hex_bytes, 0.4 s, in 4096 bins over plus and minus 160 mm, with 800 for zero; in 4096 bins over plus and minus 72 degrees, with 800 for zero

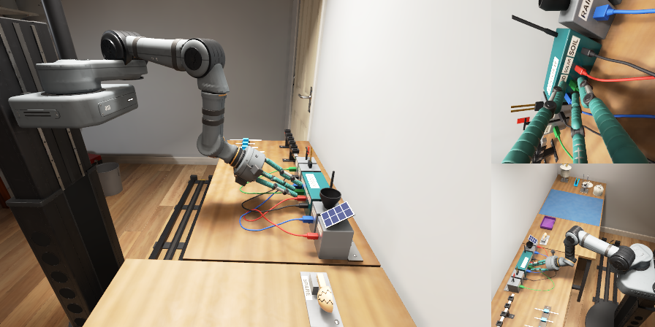R 155 395 651, 86 50 -3, -27 42 -87, 29. Base. Camera 457, 0 42 91, 100 1 0

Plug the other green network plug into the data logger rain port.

8D07FB5EA7BE797807AFC800800800
